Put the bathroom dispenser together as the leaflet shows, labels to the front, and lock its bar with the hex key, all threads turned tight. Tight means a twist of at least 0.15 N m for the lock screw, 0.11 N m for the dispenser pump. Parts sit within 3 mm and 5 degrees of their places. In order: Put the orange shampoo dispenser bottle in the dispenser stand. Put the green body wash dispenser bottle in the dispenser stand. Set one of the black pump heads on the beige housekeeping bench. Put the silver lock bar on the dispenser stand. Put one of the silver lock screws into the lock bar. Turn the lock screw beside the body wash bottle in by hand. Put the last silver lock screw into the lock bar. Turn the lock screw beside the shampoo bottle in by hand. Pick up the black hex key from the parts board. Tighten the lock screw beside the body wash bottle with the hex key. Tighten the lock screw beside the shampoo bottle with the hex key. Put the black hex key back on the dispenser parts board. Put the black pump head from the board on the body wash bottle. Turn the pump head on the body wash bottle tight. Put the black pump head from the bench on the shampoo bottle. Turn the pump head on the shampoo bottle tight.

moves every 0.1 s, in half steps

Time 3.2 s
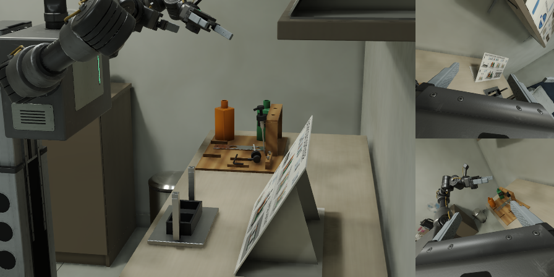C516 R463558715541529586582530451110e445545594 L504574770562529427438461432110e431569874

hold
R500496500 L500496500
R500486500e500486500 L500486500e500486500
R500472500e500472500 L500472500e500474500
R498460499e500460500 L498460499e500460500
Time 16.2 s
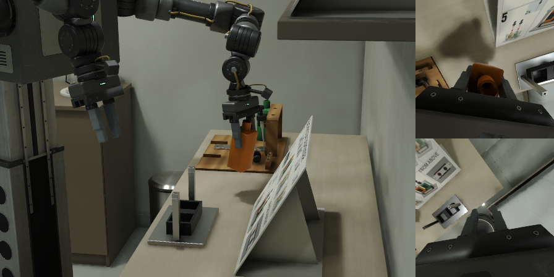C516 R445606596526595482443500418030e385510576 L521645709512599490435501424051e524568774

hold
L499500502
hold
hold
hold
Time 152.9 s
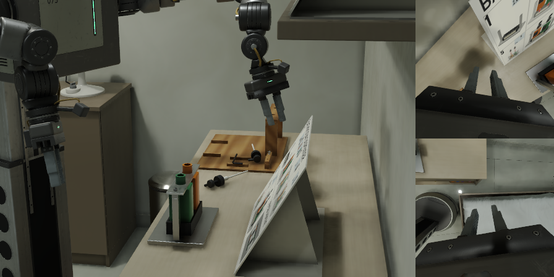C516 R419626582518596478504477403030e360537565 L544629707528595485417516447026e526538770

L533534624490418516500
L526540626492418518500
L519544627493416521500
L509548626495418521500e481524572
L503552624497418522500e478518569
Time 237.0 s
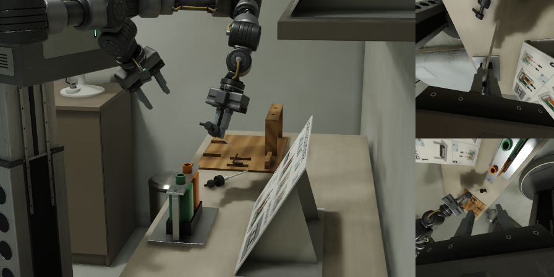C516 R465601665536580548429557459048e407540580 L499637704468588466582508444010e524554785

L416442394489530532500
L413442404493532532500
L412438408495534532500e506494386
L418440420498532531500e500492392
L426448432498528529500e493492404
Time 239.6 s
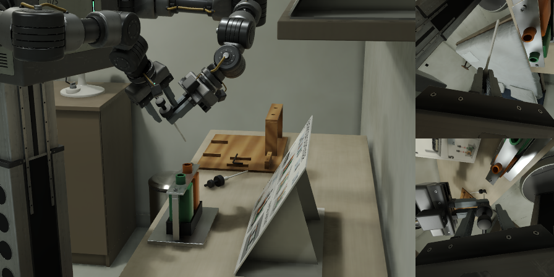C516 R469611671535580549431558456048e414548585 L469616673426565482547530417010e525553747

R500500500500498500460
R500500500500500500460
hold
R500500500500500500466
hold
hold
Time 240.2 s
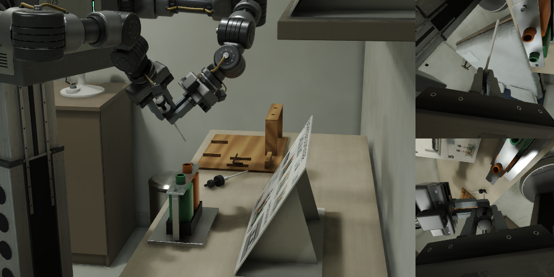C516 R469611671535580550432558455032e414548584 L469617673426565482547530417010e525553747

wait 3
L499498502500500500523
hold
hold
L500500500
hold
hold
L502498501
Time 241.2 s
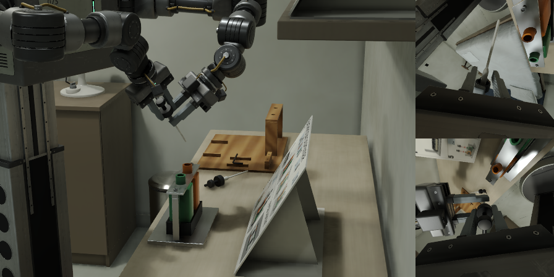C516 R469611671535580549432557455032e414548585 L469616673426565482547530417033e525553748

L508492503
L518482504
L532472507
R499496497498500499500 L539466509
R498494495496498499500 L543462511
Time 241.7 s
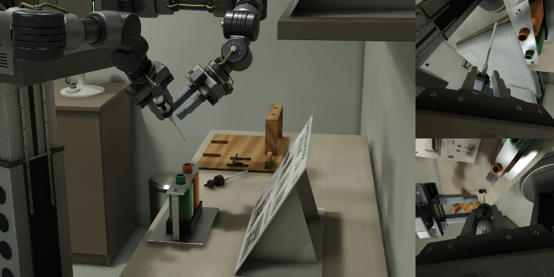C516 R469611671535580549432557455032e414548585 L475611674426565482547530417033e526549750

R496490486491494495500 L535468510
R493488477484486492500 L523476506
R495488466472478488500e502446505 L511488504
R497492459458468485500e514438515
R501498454448458484500e521438524 L502500501
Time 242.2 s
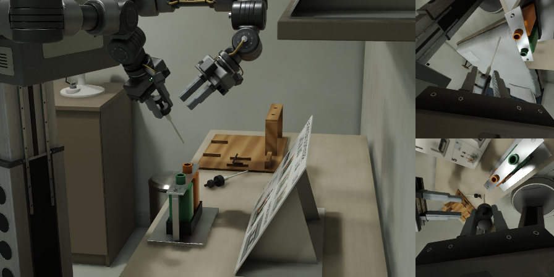C516 R468609664535586538445552435032e414539585 L481606675426565482547530417033e526545752

R504506453444450485500e527442533
R505510451441446488500
R505512451441446492500
R502512452446448498500
R502512458451454500500
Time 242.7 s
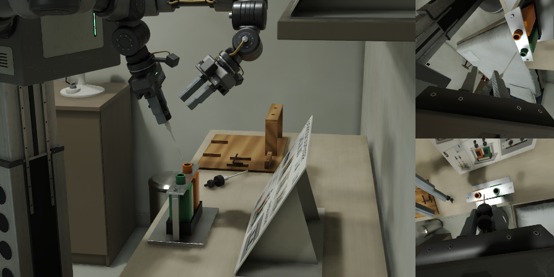C516 R469611652532595508488513402032e422526595 L481606676426565482547530417033e526545751

R500512468463466502500
R499510478476478502500
R500506489487488502500
R499502496
hold
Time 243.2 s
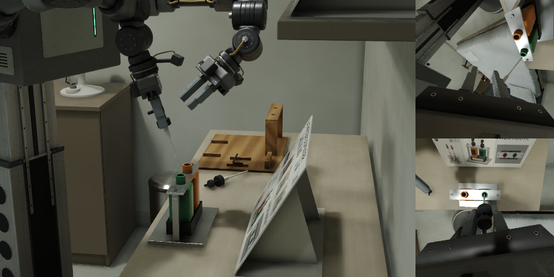C516 R469613647530595495507493400032e426523600 L481606676426565482547530417033e526545751

hold
hold
R499504502
R499508502499500502500
R504518501500500506500
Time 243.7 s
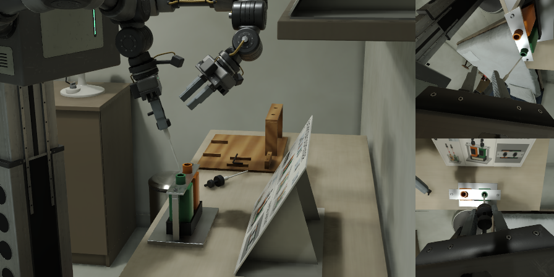C516 R469614647529596495507493400032e426524600 L481606676426565482547530417033e526545752

R511528500500500511500
R518544498501500515500
R524554498503500522500
R529562497503500527500
R529564495503500527500
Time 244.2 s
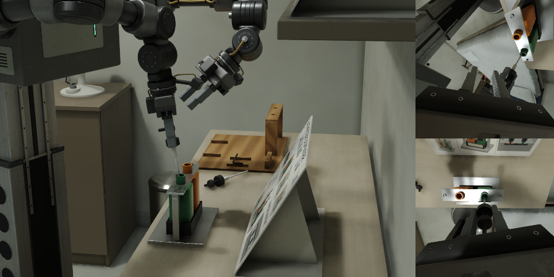C516 R475627647511599497508496400032e431532604 L481606675426565482547530417033e526545752

R523562495504500525500
R518552498504500518500
R509536499502500511500
R504522499500500506500
R500510500
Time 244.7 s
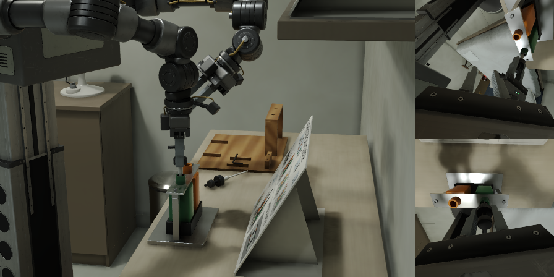C516 R478637646498600499508499400032e437541611 L481606676426565482547530417033e526545752

hold
R500500500
hold
hold
R500502500
R500506500e501500503
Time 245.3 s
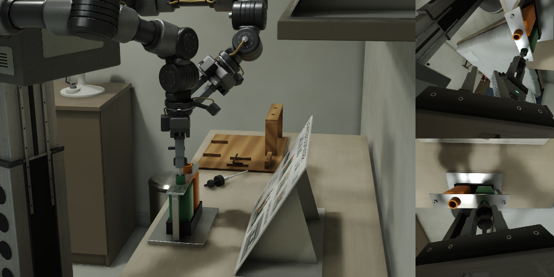C516 R478638646498600499508499400032e437542611 L481606676426565482547530417033e526545752

R500510500e502502505
R500510500e502502505
R500512500
R500512500
R500512500
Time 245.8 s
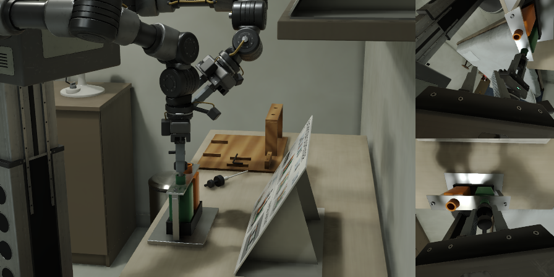C516 R478641646498600499508499400032e438543612 L481606676426565482547530417033e526545752

R500510500
R501510498
R501510498
R500512500
R498510499
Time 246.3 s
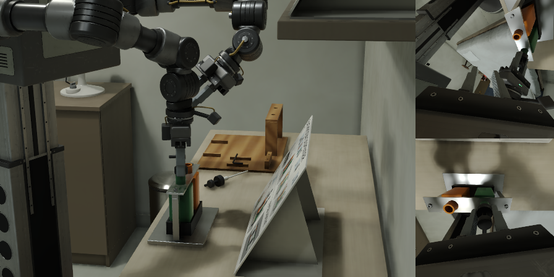C516 R479643646498600499508499400032e438545613 L481606676426565482547530417033e526545752

R498508499
R498508499
R498510499
R500500500
hold
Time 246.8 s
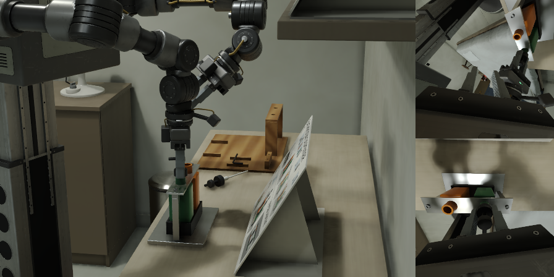C516 R478644646498600499508499400032e438546613 L480606676426565482547530417033e526545752

hold
hold
hold
hold
hold
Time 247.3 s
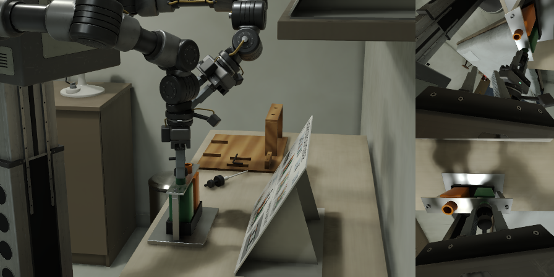C516 R478644646498600499508499400032e438546613 L481606676426565482547530417033e526545752

R498504499
R498506499
R498508499
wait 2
R501500498
R500502500
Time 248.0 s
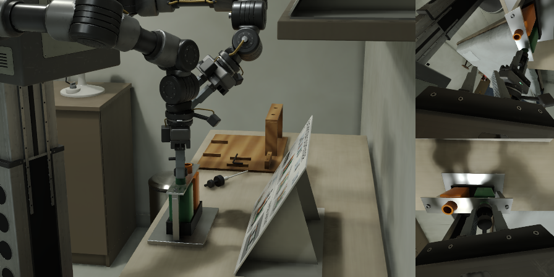C516 R478644646498600499508499400032e438546613 L481606676426565482547530417033e526545752

R498504499500498500500
R500500500500500500500
R500500500500500500500
R500500500
hold
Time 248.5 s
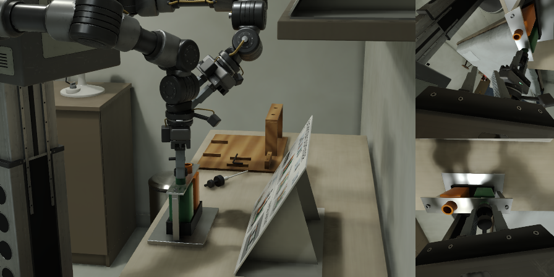C516 R478644646498600499508499400032e438546613 L481606676426565482547530417033e526545752

hold
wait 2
R499502502
R499506502
R500508500
hold
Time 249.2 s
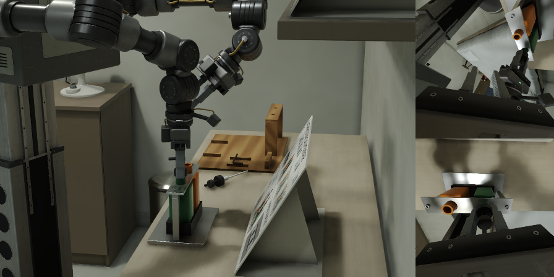C516 R478644646498600499508499400032e438546613 L481606676426565482547530417033e526545752

hold
R501500498
R500502500
R497504501
R500500500
R500500500
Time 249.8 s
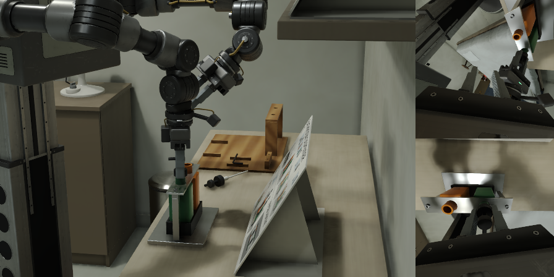C516 R478644646498600499508499400032e438546612 L481606676426565482547530417033e526545752

hold
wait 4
R498502499
R498506499
R498508499
hold
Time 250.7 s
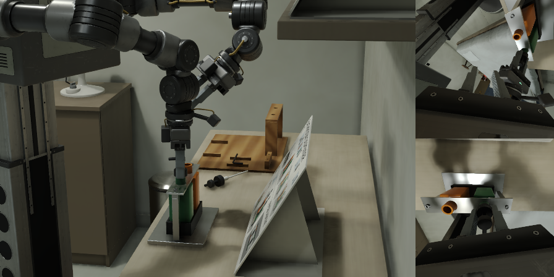C516 R478644646498600499508499400032e438546612 L481606676426565482547530417033e526545752

R500510500500498500500
hold
hold
R501500498
R500502500
R500506500
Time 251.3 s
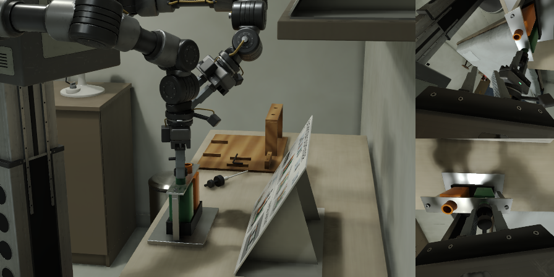C516 R478644646498600499509499400032e438546612 L481606676426565482547530417033e526545752

R500500500
R497500501
hold
hold
hold
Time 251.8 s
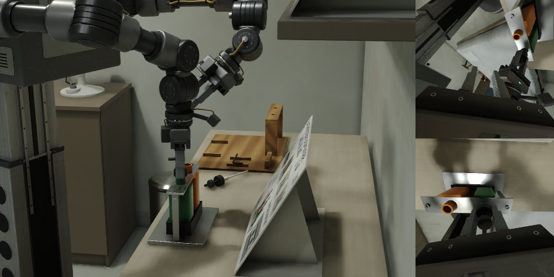C516 R478644646498600499509499400032e438546612 L481606676426565482547530417033e526545752

hold
hold
R497504501500502500500
R497508501
R498510499
R500510500
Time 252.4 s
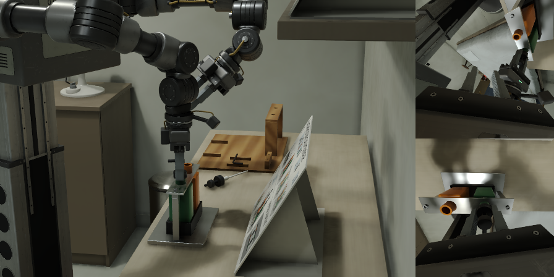C516 R478646646498600499508499400032e438547612 L481606676426565482547530417033e526545752

hold
hold
hold
R500506500500522500500
R500506500500548500500
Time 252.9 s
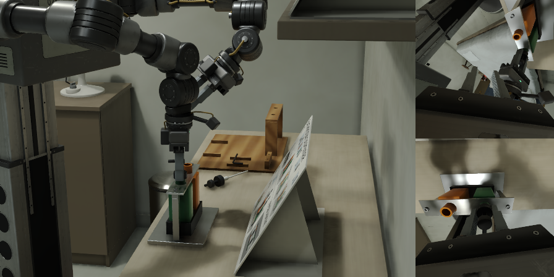C516 R478646646498600499499499400032e438547612 L481606676426565482547530417033e526545752

R499506502500580500500
R499506502500602500500
R500506500500614500500e498514495
R500506500500618500500
R500506500500618500500e501502498
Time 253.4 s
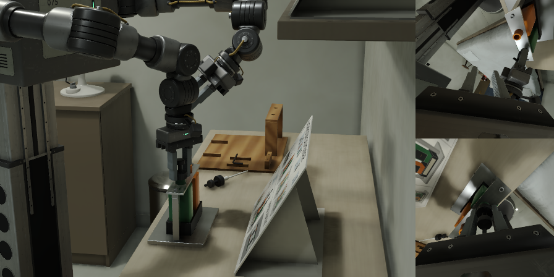C516 R478646646499600501420499440032e437552611 L481606676426565482547530417033e526545752

R500506500500616500500
R500506500500616500500e499500497
R500506500500618500500
R500506500499616502500e500506500
R498506499500616500500e496508494
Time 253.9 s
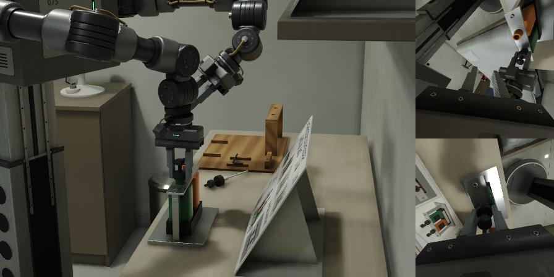C516 R478646646500600502407499536032e436553609 L481606676426565482547530417033e526545752

R498506499500614500500
R498506499500616500500e499516497
R498506499502618501500e499510497
R498506499502618501500e502502501
R498506499502616501500e502506501
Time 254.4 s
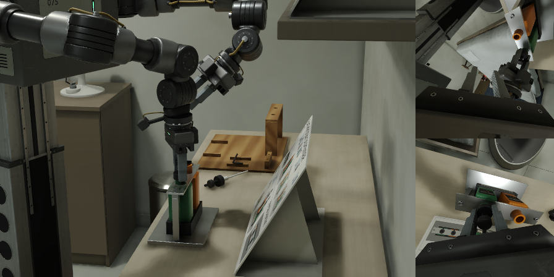C516 R479646646502600501480500598032e435554608 L481606676426565482547530417033e526545752

R498506499502612501500
R498506499502594501500
R497506501502570501500
R497506501502540501500
hold
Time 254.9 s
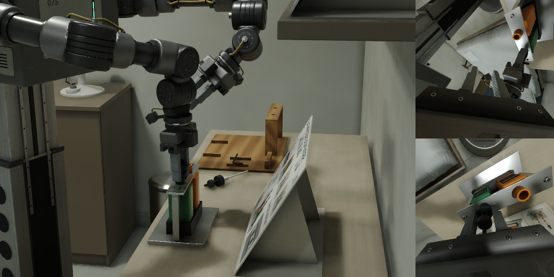C516 R479646646502600500541499591032e435558608 L481606676426565482547530417033e526545752

hold
hold
R500500500500500500500
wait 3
R500500500500500500535
hold
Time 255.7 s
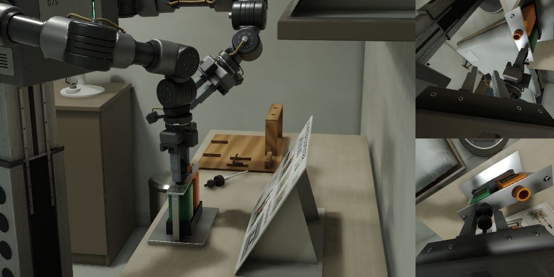C516 R479646646502600500541499591041e435558608 L481606676426565482547530417033e526545752

hold
hold
hold
hold
R497500501500492500500e502490501
R497504501500470500500e505476504
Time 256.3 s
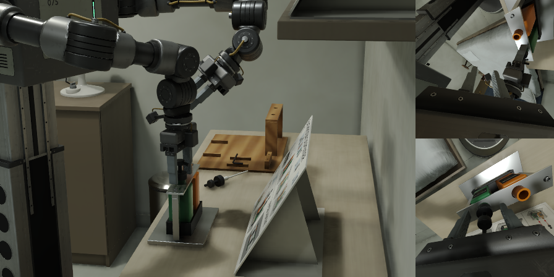C516 R479647646502600500539499592067e435557608 L481606676426565482547530417033e526545752

R497504501500442500500
R498502499499410502500
R498502499497388501500e511468512
R500500500498382499500
R500498500499382502500
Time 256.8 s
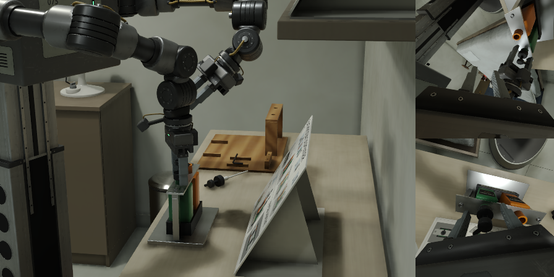C516 R478647646502600500463501593067e437550610 L481606675426565482547530417033e526545751

R500498500499380502500
R501498498500380500500
R500500500500380500500
R500500500500380500500
R500500500498380499500
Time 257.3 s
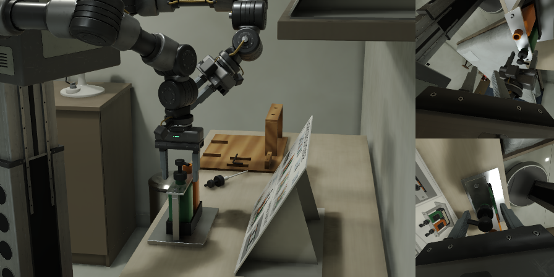C516 R478647646500600500401500513067e438543614 L481606675426565482547530417033e526545751

R500498500498380499500
R499498502500380500500
R500500500500380500500e502486507
R498500499500380500500e499500497
R499500497500378500500
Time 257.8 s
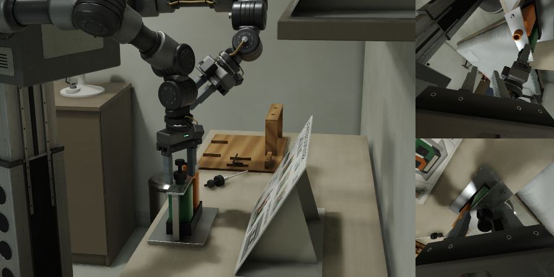C516 R478647646500600500440500420067e440539616 L481606676426565482547530417033e526545752

R501498498500380500500e500498500
R500500500500378500500e500502500
R499500502500380500500e499502497
R500500500500380500500e499500497
R500500500500380500500e500500500
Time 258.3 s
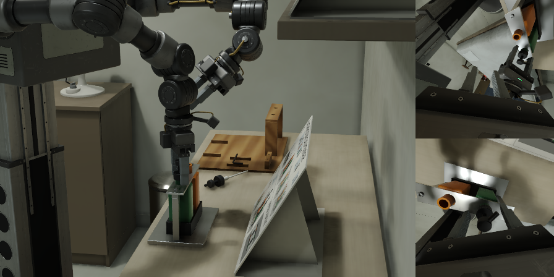C516 R478647646500600500541500409067e440539617 L481606676426565482547530417033e526545752

R500500500500380500500e500500500
R500500500500378500500e499500497
R498500499500380500500e500498500
R500500500500382500500e500498500
R500500500500388500500
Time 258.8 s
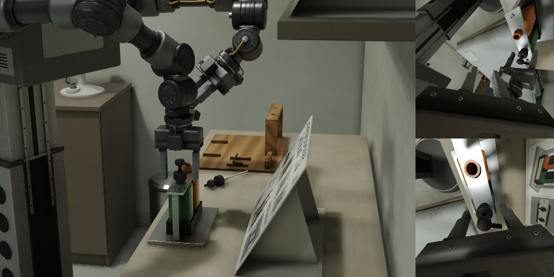C516 R478647646500600500600500492067e440538617 L481606676426565482547530417033e526545752

R500500500500410500500
R500498500500438500500
R497500501500470500500
R500500500500490500500
R500500500
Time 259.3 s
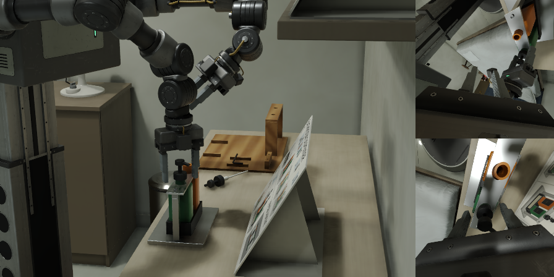C516 R478647646501600500592500538067e440536619 L481606676426565482547530417033e526545752

hold
R498500499500500500460
R500500500500500500460
R500498500500500500460
R500500500500500500460
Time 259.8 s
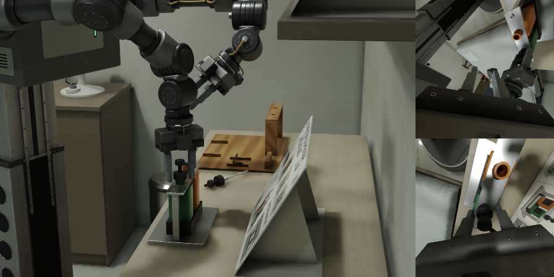C516 R478647646500600500592500539040e440536619 L481606676426565482547530417033e526545752

R500500500500500500460
R500500500500500500467
R500500500500502500500
R500500500500520500500
R500500500500542500500
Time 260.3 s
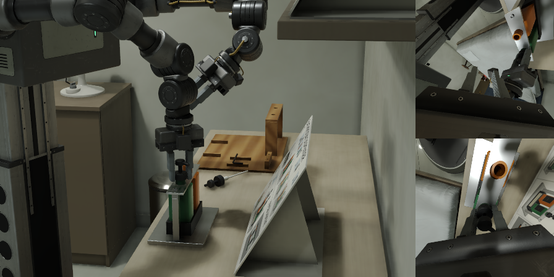C516 R478647646500600500595500530032e440536618 L481606676426565482547530417033e526545752

R498500499500574500500
R498500499500600500500
R498500499500612500500
R500500500500618500500
R500502500500618500500
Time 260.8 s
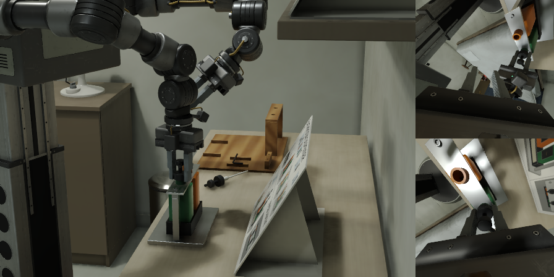C516 R478647646500600500583500444032e439543614 L481606676426565482547530417033e526545752

R500502500500616500500
R500500500500616500500
R500500500500618500500
R500502500500618500500
R500502500500616500500
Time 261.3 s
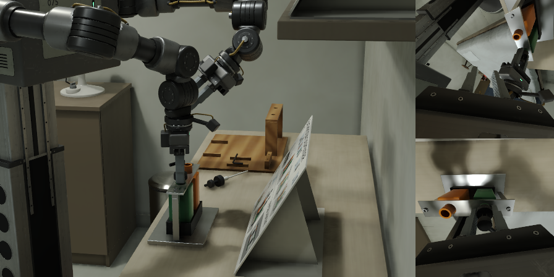C516 R478647646500600500495500400032e437551611 L481606676426565482547530417033e526545752

R500500500498618499500e492522493
R500502500498620499500e498508499
R500502500498618499500e498506499
R501500498500618500500e502500501
R501500498500618500500e500496500
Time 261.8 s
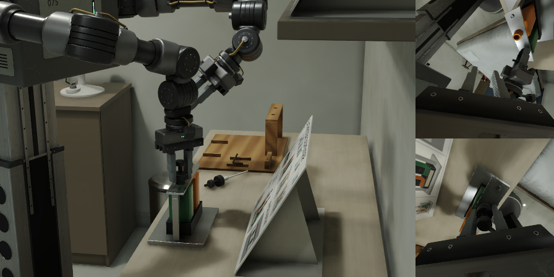C516 R478647646500600500411500454032e436555610 L481606676426565482547530417033e526545752

R501502498500618500500e503492503
R498502499498618499500e503500503
R498500499498618499500e500502500
R498502499499618502500e501504503
R501502498499618502500e502502505
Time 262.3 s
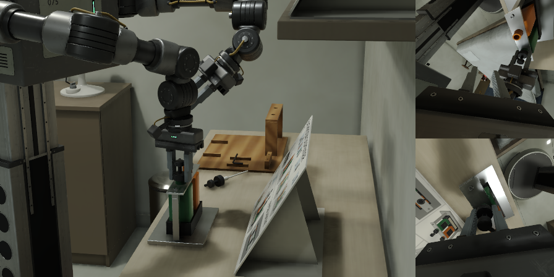C516 R478648646500600500416500554032e436554609 L481606676426565482547530417033e526545752

R499502497499618502500e501502503
R498500499500618500500e502500501
R498500499500618500500e502496501
R498502499499616502500e501502503
R498500499499598502500
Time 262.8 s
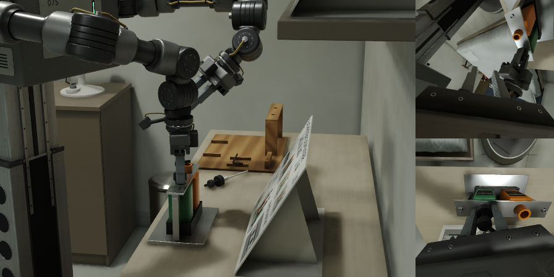C516 R478648646500600500501500600032e436554610 L481606676426565482547530417033e526545752

R498500499500576500500
R498500499500546500500
hold
hold
R498500499500500500535
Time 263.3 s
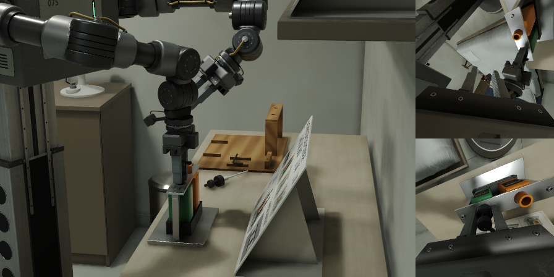C516 R478648646501600500528500596032e435557609 L481606676426565482547530417033e526545752

hold
hold
hold
hold
hold
R502500501500498500500
